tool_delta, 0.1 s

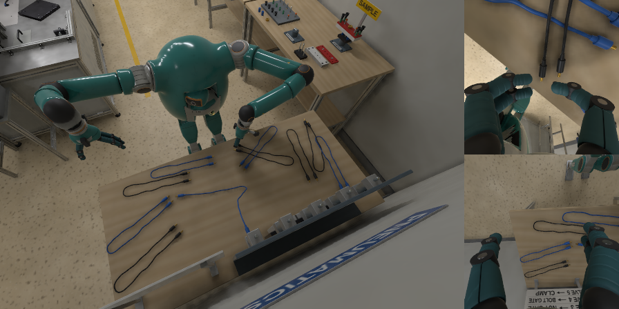R -490 719 394, 0 100 0, 92 0 40, 126, tips 0 -75 146, 12 74 147, -12 74 147. L 50 928 574, -11 99 4, -35 0 -94, 26, tips 0 23 130, 12 -21 131, -12 -21 131. Base. Camera 974, 2 88 47, 100 -2 0

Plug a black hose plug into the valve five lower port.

R500500500 L503500505500502502501t500500500i500500500m500500500 B500500500
